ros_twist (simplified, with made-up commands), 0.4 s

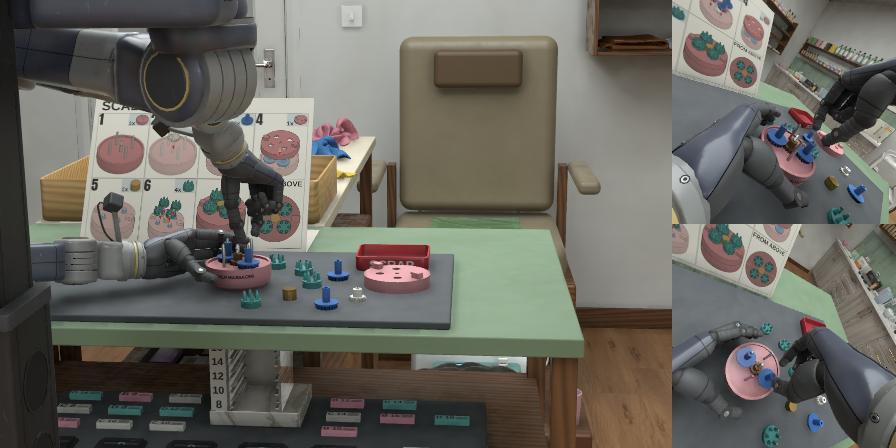R 523 -170 105, 1 0 -100, 89 -46 1, 10, tips 15 29 124, 15 65 126, 6 44 74, -10 40 66, -21 39 60. L 539 -137 52, -12 -96 -25, -97 17 -18, 96, tips 15 21 118, 21 -115 119, 4 -115 120, -12 -116 116, -28 -111 97. Base. Camera -1136 -506 485, 97 12 -22, 12 -99 -1

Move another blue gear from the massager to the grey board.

right_twist: {linear: {x: -0.002, y: -0.001, z: -0.014}, angular: {x: -0.01, y: 0.01, z: -0.01}}
right_gripper: {position: 0.009}
right_thumb: {thumb_x: 0.000, thumb_y: 0.000, thumb_z: 0.000}
right_index: {index_x: 0.000, index_y: 0.000, index_z: 0.000}
right_middle: {middle_x: 0.000, middle_y: 0.000, middle_z: 0.000}
right_ring: {ring_x: 0.000, ring_y: 0.000, ring_z: 0.000}
right_little: {little_x: 0.000, little_y: 0.000, little_z: 0.000}
left_twist: {linear: {x: 0.001, y: -0.001, z: -0.001}, angular: {x: 0.00, y: 0.00, z: 0.00}}
left_gripper: {position: 0.096}
left_thumb: {thumb_x: 0.000, thumb_y: 0.000, thumb_z: 0.000}
left_index: {index_x: 0.000, index_y: 0.000, index_z: 0.000}
left_middle: {middle_x: 0.000, middle_y: 0.000, middle_z: 0.000}
left_ring: {ring_x: 0.000, ring_y: 0.000, ring_z: 0.000}
left_little: {little_x: 0.000, little_y: 0.000, little_z: 0.000}
cmd_vel: {linear: {x: 0.000, y: 0.000}, angular: {z: 0.000}}
